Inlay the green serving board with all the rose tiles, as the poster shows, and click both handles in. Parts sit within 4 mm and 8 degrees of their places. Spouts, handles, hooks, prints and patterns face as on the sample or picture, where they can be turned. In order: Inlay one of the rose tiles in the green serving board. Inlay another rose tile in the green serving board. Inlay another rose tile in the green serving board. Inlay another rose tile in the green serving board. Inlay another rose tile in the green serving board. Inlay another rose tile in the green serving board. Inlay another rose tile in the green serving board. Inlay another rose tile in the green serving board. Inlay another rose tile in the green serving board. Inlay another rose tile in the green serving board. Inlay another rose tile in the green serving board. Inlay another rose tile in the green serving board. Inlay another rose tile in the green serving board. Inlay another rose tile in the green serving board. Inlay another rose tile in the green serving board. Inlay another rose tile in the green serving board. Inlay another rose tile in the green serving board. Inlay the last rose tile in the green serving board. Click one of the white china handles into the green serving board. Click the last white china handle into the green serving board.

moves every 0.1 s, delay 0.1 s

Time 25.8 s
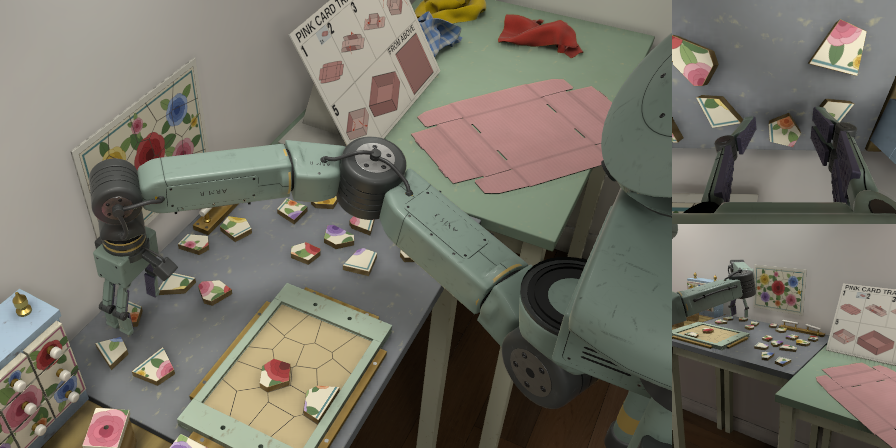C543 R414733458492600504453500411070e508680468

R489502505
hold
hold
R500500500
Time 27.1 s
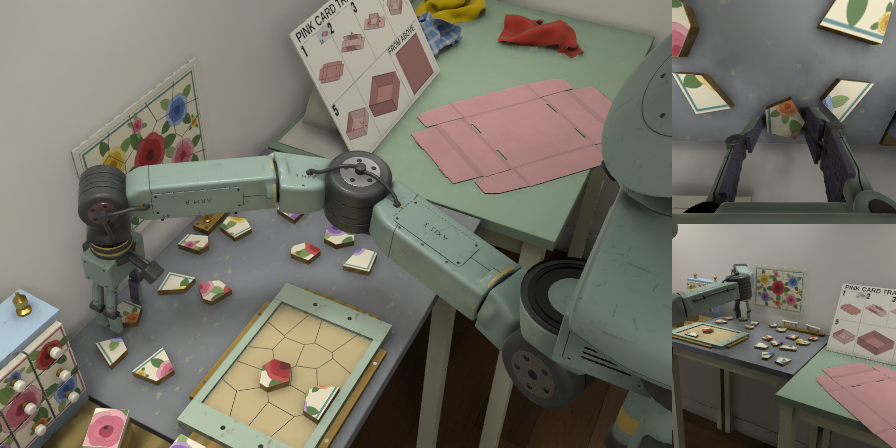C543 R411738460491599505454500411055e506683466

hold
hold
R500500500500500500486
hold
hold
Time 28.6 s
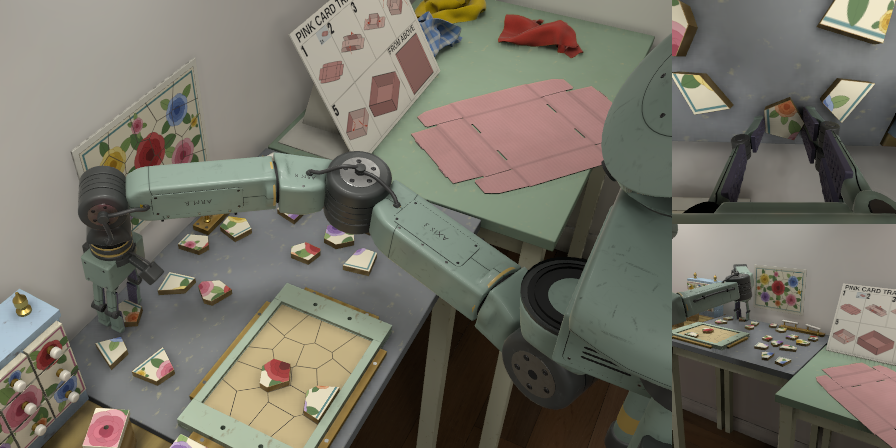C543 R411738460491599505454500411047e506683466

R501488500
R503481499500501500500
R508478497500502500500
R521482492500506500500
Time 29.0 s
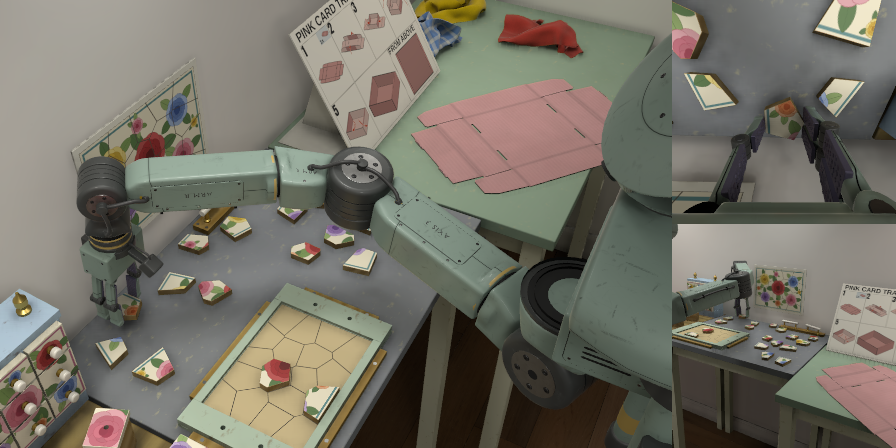C543 R412732459491599505453500412047e507680466

R535487487500512500500
R549494483500520500500
R559497479499527499500
R563500477499534499500
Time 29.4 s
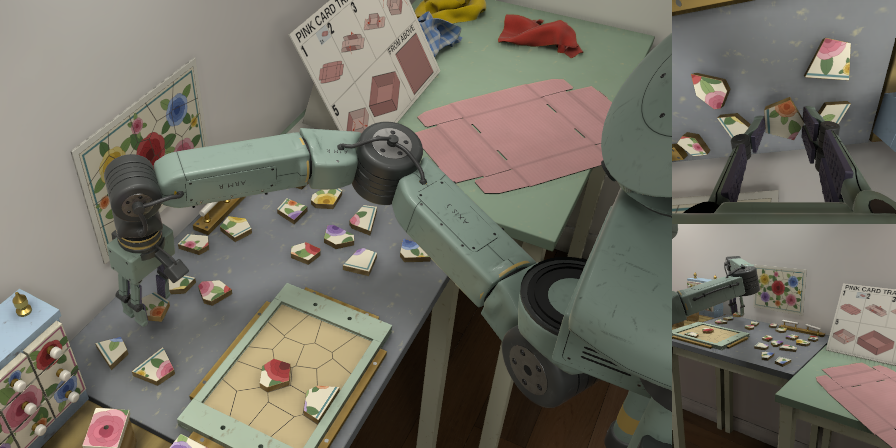C543 R430728453491599508432500427047e521674476

R565500477499540499500
R564500477499544499500
R565500476499546498500e531491512
R565501476499546498500e530495511
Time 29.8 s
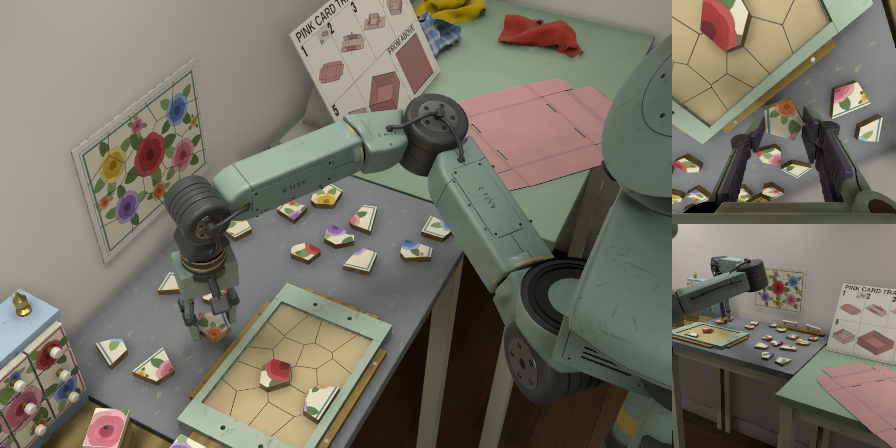C543 R457728442497599511403499478047e536668482

R564502476499544499500
R564503477499538499500e530499510
R562504477499532499500e528505511
R555505480499524499500e525503508
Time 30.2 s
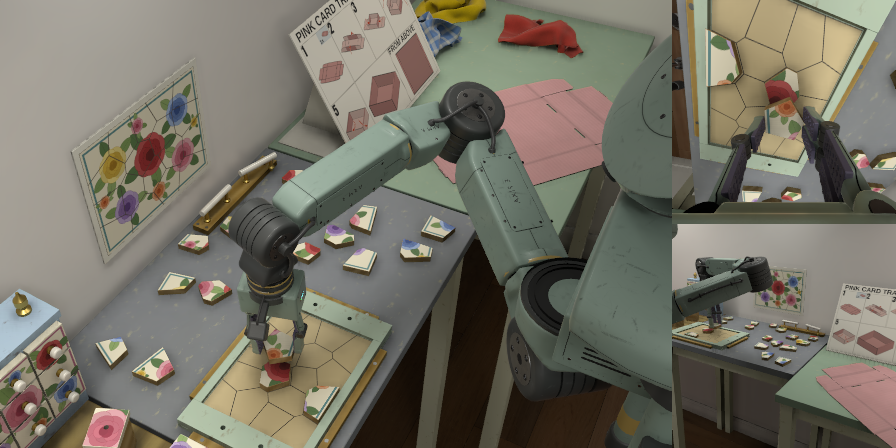C543 R483729432502599510405499532047e549667486

R545505483499517499500
R529503489499510499500
R514502495500505499500
R505501498
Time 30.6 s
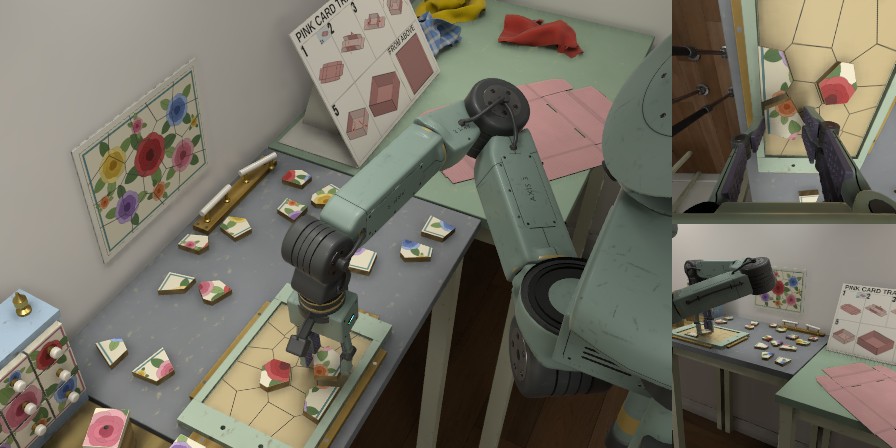C543 R496730427504599509412499547047e556666487

hold
hold
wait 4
R500501500
R500503500
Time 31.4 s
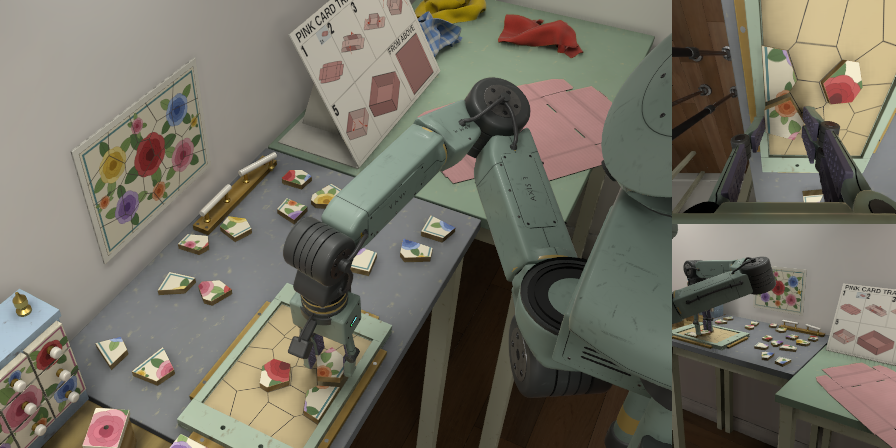C543 R496731427505599509412500547047e556666487

R500505500
R500506499499500500500
R500506499
R500507500
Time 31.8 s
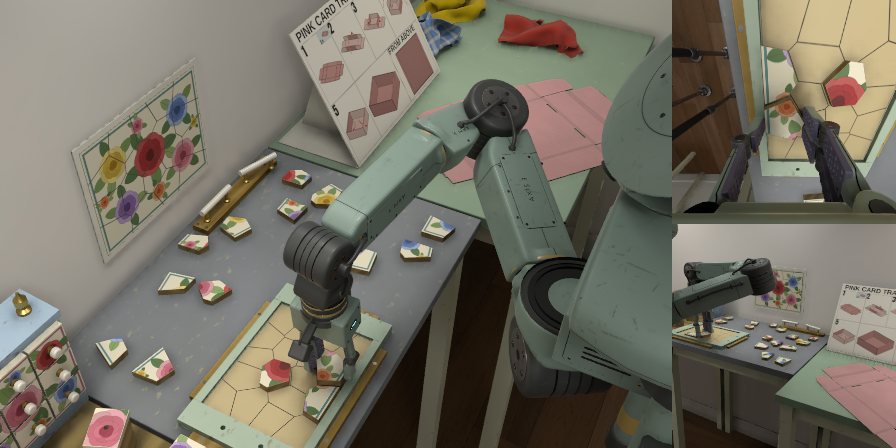C543 R496733427505600509412500547047e555667487

R500507500
R500505500
R500502500
hold
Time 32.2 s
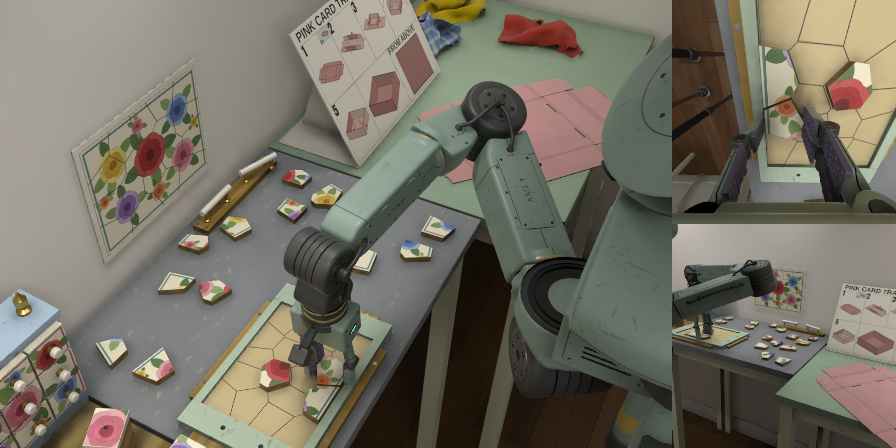C543 R496735427505600509412500547047e555668487

hold
R500500500500500500510
R500500500500500500506
hold
hold
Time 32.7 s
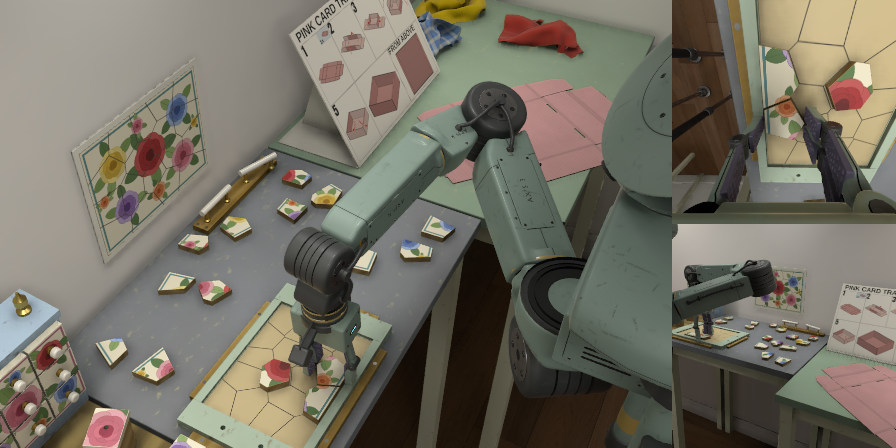C543 R496735427505600509412500547053e555668487

R500498500
R500494500
R500490502
R499488506500501500500
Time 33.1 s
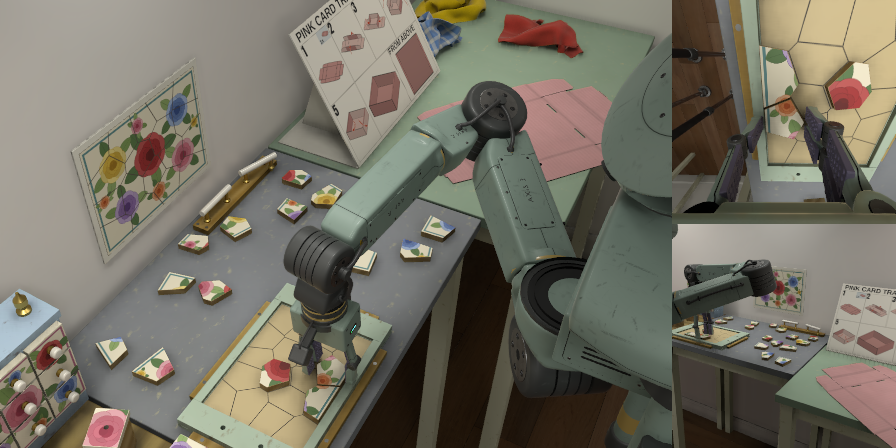C543 R496734427505600508412500547053e556667487

R497489517500502500500
R495493533500504500500
R493497549500508500500
R491499560499513500500
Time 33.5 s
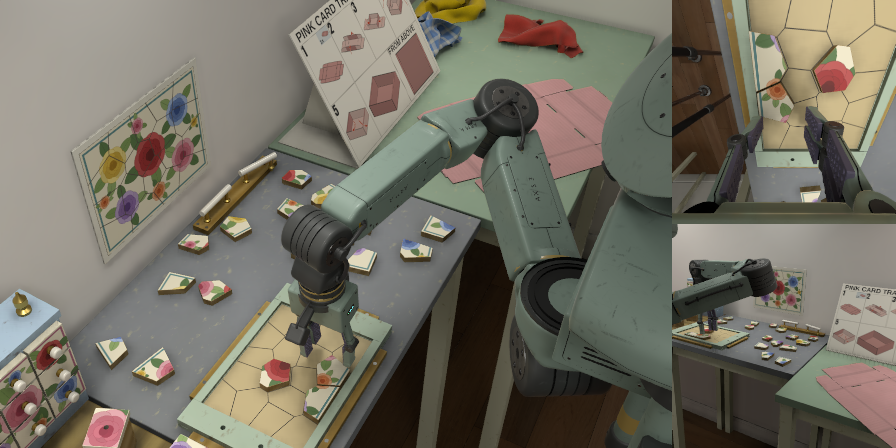C543 R495730437505600508414500551053e564668489

R490500564499518501500
R489501567500523501500
R489501567500527501500
R489500567500531502500
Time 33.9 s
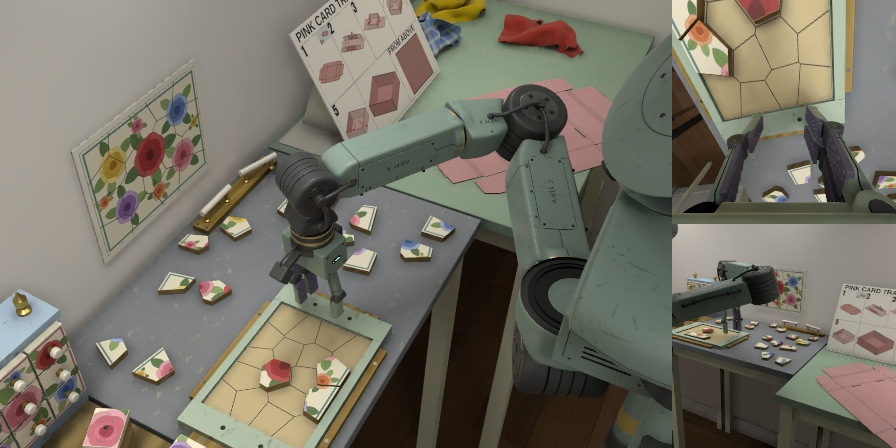C543 R491730463506600505431501573053e573671490

R490500566500534503500
R489500566500537503500
R489500567500537502500
R488500568500537502500
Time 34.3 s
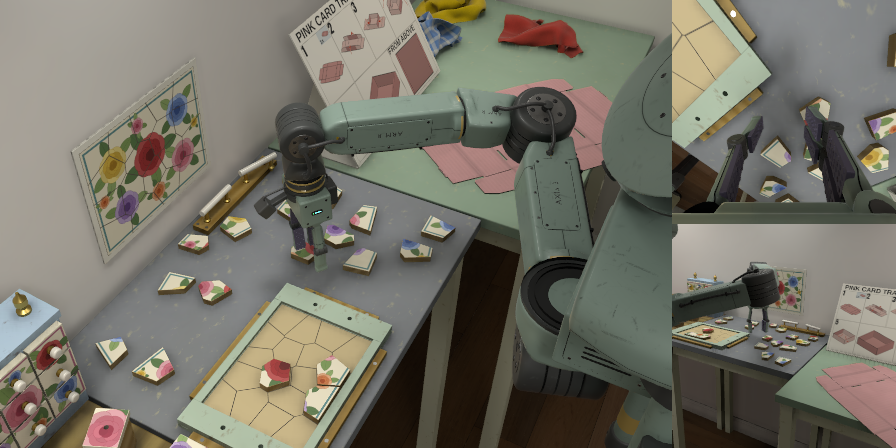C543 R487730491505600500474501597053e574672490

R488501566501534503500
R488501567502531503500
R489503566502525502500
R488505566502520501500
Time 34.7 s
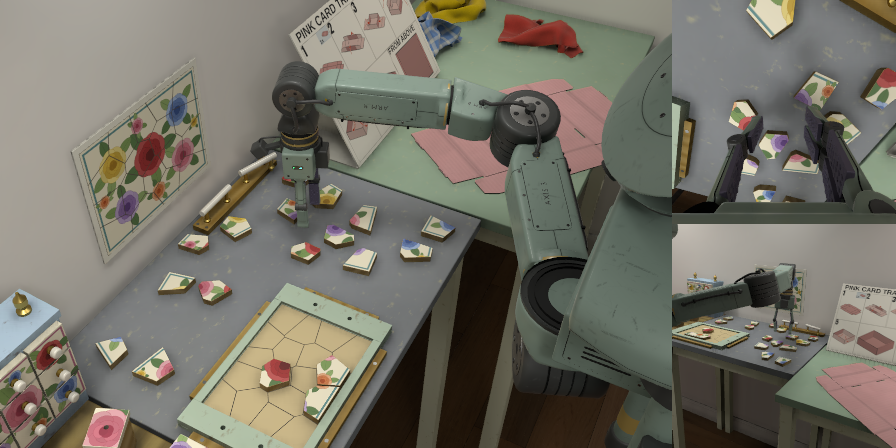C543 R483730519502600499520501598053e566675491

R489507562502515501500
R489507555502511501500
R492506542502507501500
R494504524
